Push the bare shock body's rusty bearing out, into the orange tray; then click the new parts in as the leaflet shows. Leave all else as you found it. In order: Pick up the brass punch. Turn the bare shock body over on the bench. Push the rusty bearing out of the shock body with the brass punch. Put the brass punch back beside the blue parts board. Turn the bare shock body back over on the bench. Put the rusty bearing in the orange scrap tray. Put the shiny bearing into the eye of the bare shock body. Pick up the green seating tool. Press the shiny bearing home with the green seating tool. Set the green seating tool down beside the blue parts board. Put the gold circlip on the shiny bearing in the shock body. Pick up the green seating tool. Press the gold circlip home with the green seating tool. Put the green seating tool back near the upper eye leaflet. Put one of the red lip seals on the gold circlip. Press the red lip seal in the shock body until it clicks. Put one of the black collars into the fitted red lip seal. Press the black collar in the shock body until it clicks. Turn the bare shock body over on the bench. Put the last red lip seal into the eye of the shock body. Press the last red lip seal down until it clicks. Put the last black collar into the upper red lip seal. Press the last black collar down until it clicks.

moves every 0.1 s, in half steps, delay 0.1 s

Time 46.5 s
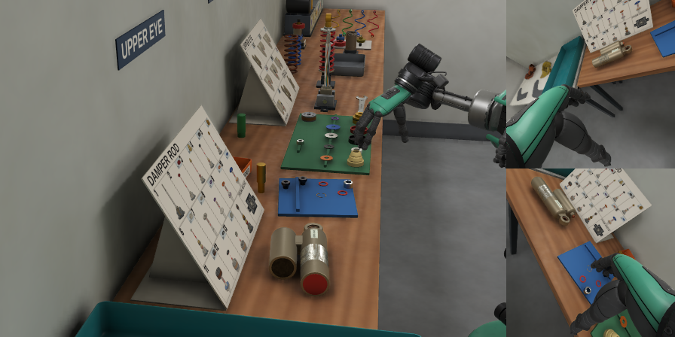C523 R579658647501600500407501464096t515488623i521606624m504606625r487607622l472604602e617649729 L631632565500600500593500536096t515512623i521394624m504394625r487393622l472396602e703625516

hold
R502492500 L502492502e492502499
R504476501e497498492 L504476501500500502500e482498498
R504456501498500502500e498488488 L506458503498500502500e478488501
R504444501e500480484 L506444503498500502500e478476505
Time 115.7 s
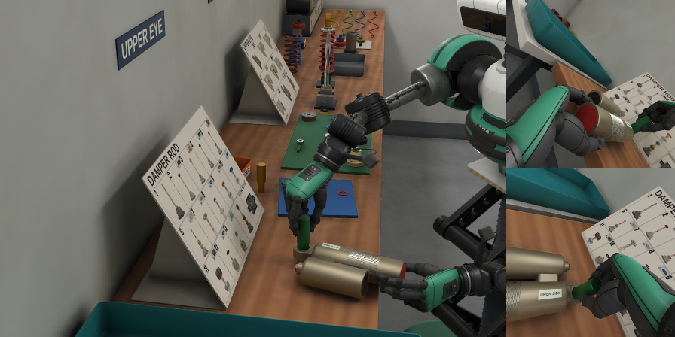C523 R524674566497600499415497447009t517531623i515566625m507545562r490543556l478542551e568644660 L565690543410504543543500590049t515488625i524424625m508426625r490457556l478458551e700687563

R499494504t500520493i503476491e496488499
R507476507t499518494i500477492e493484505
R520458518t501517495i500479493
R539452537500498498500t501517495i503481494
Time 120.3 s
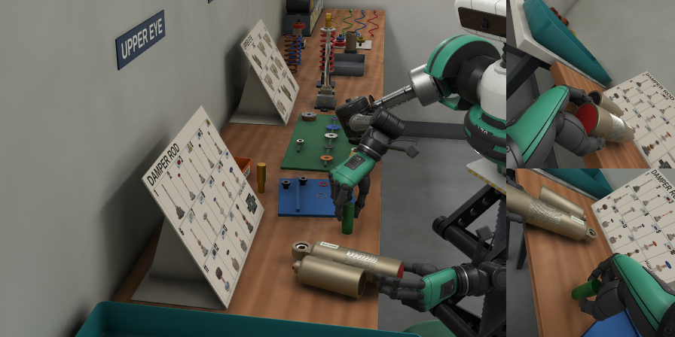C523 R552683600496600501418498443019t516524624i515571626m507543567r490542559l478541552e567658695 L564690543410504543543500590049t515488625i525424625m507426625r490457556l478458551e699687563

R502496500t499499501m500500502
R502494500m500500503r500498503l501500504
R502480498r500500502l500500502
R500462498r500500502
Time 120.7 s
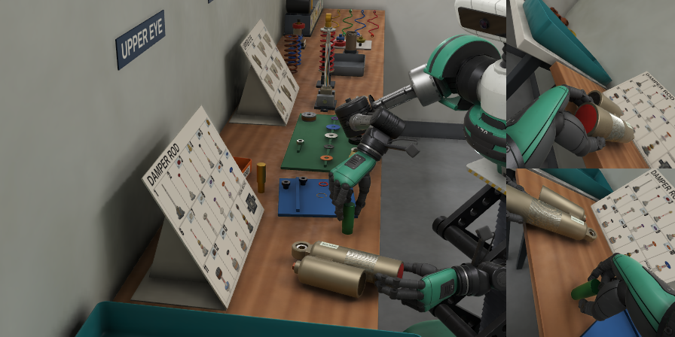C523 R552682600496600501418498443020t515522625i516572626m506543573r490540564l479539559e567658695 L564690543410504543543500590049t515488625i525424625m507426625r490457556l478458551e699687563

R500450500m500501501 L502502500
R500448500
R500454500
R500468500
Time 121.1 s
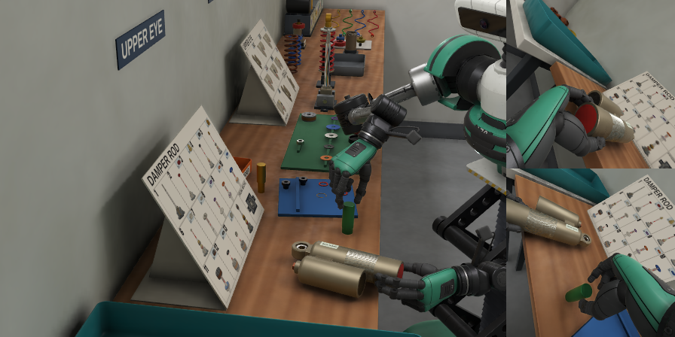C523 R552673600496600501418497443020t515522625i516572626m506543574r490540566l478539559e565654692 L564690543410504543543500590049t515488625i525424625m507426625r490457556l478458551e699687563

R500482500
hold
hold
hold
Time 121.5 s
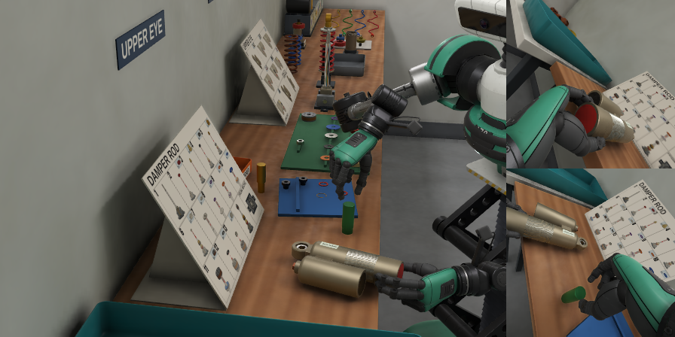C523 R552670600496600501418497443020t515522625i516572626m506543574r490540566l478539559e565654692 L564690543410504543543500590049t515488625i525424625m507426625r490457556l478458551e699687563

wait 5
Rt500496500i499506501
Rt500485501i499517501
Rt500474500i499527500
Rt500471498i500526497
Ri501516497
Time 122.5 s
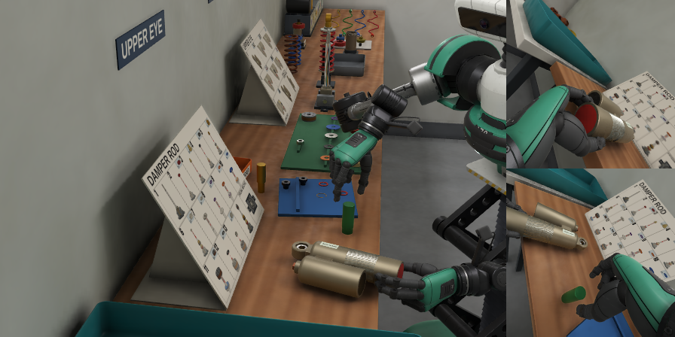C523 R552670600496600501418497443051t515503626i514595627m506544575r490540566l478539559e565654692 L564690544410504543543500590049t515488625i525424625m507426625r490457556l478458551e699687563

Ri501507498
hold
hold
R499502504t501506501i500496501
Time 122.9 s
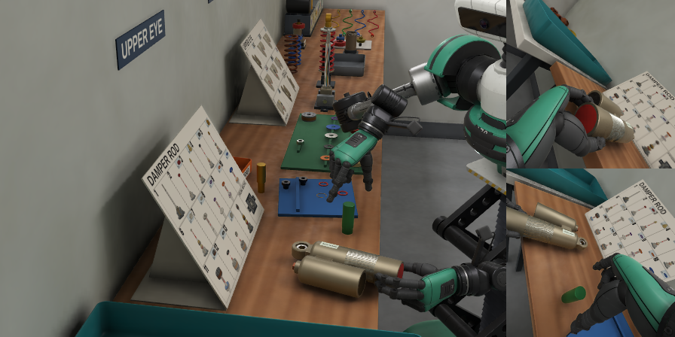C523 R552670600496600501418497443071t515489623i515605624m506544575r490540566l478539559e565654692 L564690544410504543543500590049t515488625i525424625m507426625r490457556l478458551e699687563

R496504513t501512501i500491502
R493508525500498498500t500514500i500489501
R492510535t500512495i500487496
R489512544498498498500t500511489i500489492
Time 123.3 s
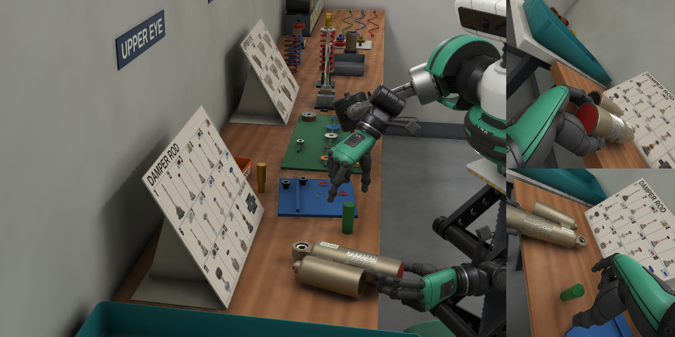C523 R551671603497600501418498442052t515502624i515594625m506544575r490540566l478539559e566655697 L564690543410504543544500590049t515488625i525424625m507426625r490457556l478458551e700687563

R488514550498498498500t501512484i500488485e512500561
R487514554498496496500t501509487i501489486
R487514554t500511492i501489491
R488514552500496498500t500503497i501495497
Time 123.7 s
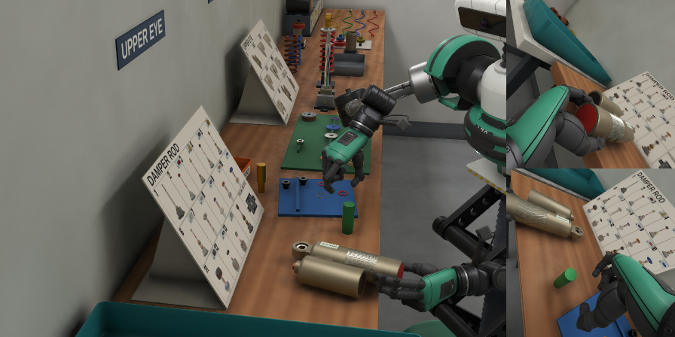C523 R549673611498600500419498441031t517515609i516579611m506544575r490540566l478539559e568655706 L564690543410504543544500590049t515488625i525424625m507426625r490457556l478458551e700687563

R488514552500496498500t500504499i500497499
R488514552498496498500t500500499 Lt503456487m500517495
R487516554498498496500t500503499i501496498m500500498r500500499l501500499
R487514554t500502500i500498500m500500499r500500501l501500500
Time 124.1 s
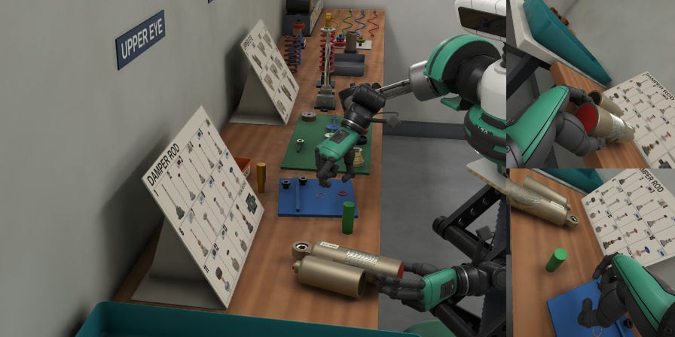C523 R546677623499600498421499439023t516520606i517573607m506544574r490540566l478539559e573654722 L564690543410504543544500590049t515488625i525424625m507426625r490457556l478458551e700687563

R486514552498498498500t500501500i500498500r500500499
R488514552498496498500t500499501i500500501m500500501r500500501
R489514554t500501500i500499500
R488514552500496498500i500500501
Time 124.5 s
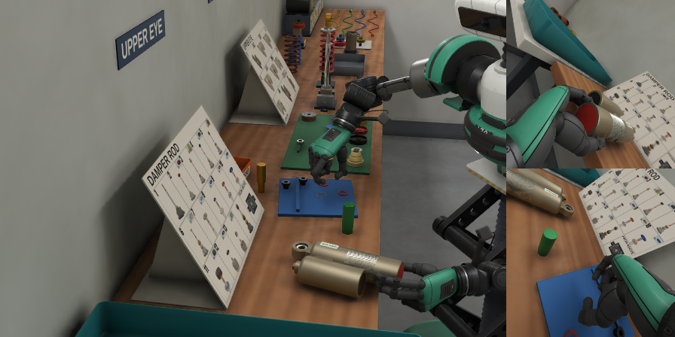C523 R544680634501600497422499437020t516522606i517571607m506544574r490540566l479539559e580651733 L564690543410504543543500590049t515488625i525424625m508425625r490457556l478458551e699687563

R488518548500496498500
R491522539i500501500
R494522529498498498500
R496520517
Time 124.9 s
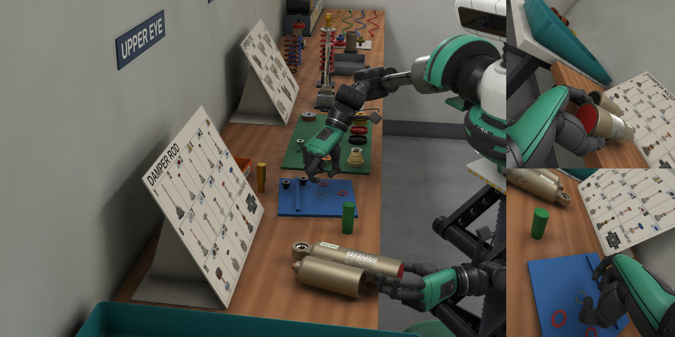C523 R542683642502600497423500436019t516523606i517571608m506544574r490540566l479539559e584648740 L564690543410504543543500590049t515488625i525424625m508425625r490457556l478458551e699687563

R497516506
R500510502
hold
hold
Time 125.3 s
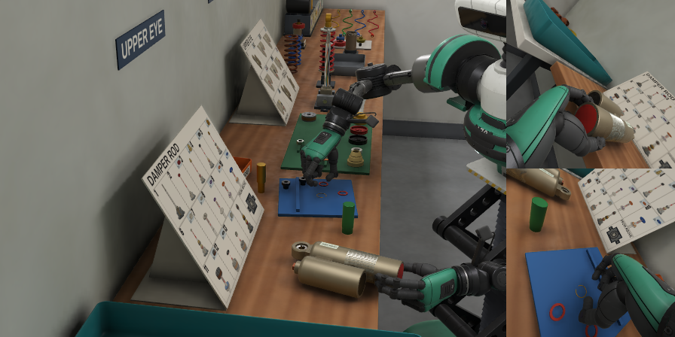C523 R541686644503600496424500435019t516523606i517571607m506544574r490540566l479539559e586647742 L564690543410504543543500590049t515488625i525424625m508425625r490457556l478458551e699687563

hold
R500502498
R499508496502502498500
R501518496
R502524498
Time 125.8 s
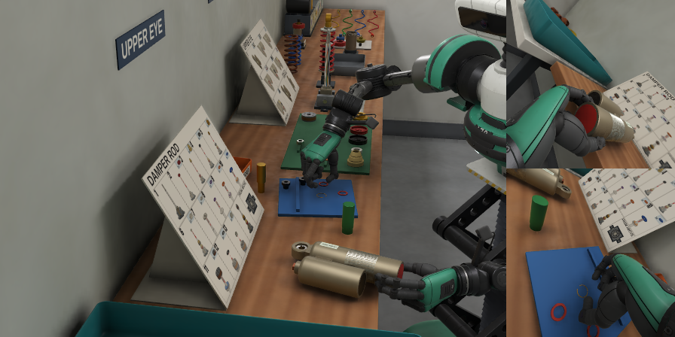C523 R541688643504600496423501436019t516523606i517571607m506544574r490540566l479539559e586648741 L564690543410504543543500590049t515488625i525424625m508425625r490457556l478458551e699687563

R502528500
R500526498e500502500
R500520498
R500514500
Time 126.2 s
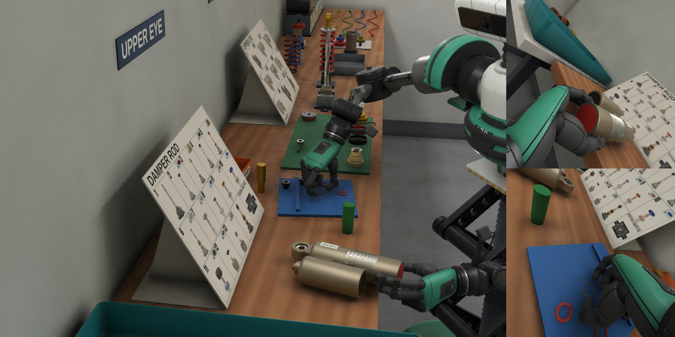C523 R541693643504600497423501436019t516523606i517571607m506544574r490540566l479539559e586649741 L564690543410504543543500590049t515488625i525424625m508425625r490457556l478458551e699687563

R500508500
hold
Lt504456487i496525493
hold
Ri500500501
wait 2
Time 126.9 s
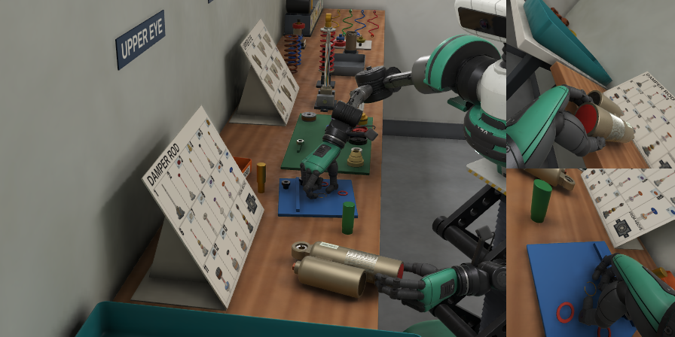C523 R541694643504600496423501436019t516523606i517571608m506544574r490540566l479539559e586649741 L564690543410504543543500590049t516488625i524424625m508425625r490457556l478458551e699687563

R502502500
R502506500
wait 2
R502506502
hold
Rt501499501
Ri499500501
hold
Rt501502501i500498501
Rt501504501i500495501
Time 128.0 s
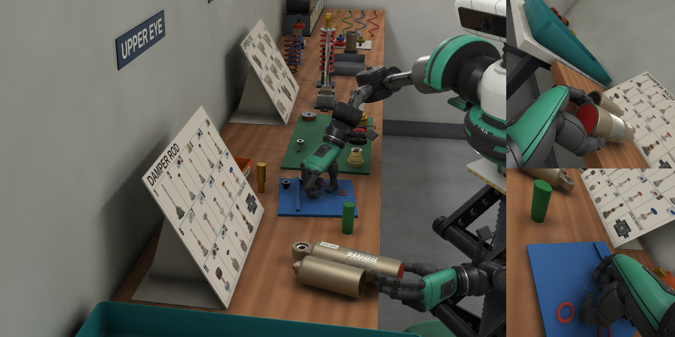C523 R541694643503600496423500436019t516523606i517571607m506544574r490540566l479539559e586649741 L564690543410504543543500590049t516488625i524424625m508425625r490457556l478458551e699687563

R502508500t501504500
Rt501504500i501495500
Ri501495500
hold
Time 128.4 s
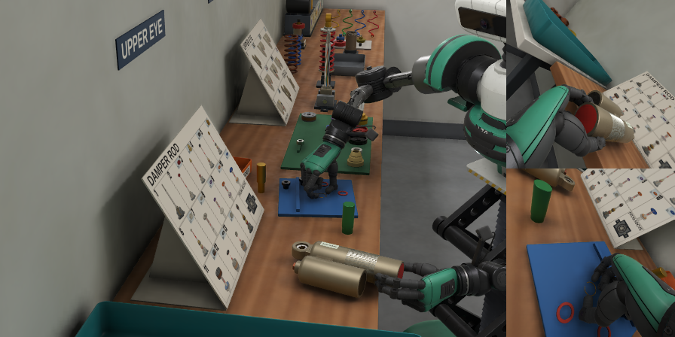C523 R541694643504600496423500436014t517526606i518566608m506544574r490540566l479539559e586649741 L564690543410504543543500590049t515488625i524424625m508425625r490457556l478458551e699687563

Rt500498500i500495500
Rt501501499i500498499m500500499r500500499
Rt501503499i500498499m500500497r500500497l500500497
hold
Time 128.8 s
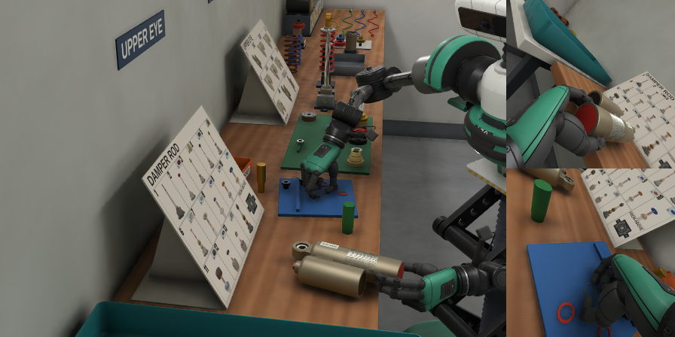C523 R541694643504600496423500436012t517526605i518563607m506544574r490540566l479539559e586649741 L564690543410504543543500590049t516488625i524424625m508425625r490457556l478458551e700687563

Ri500498500m500500497r500500497
R500506500m500500497r500500497l500500498
hold
Rm500500497r500501497l500501498
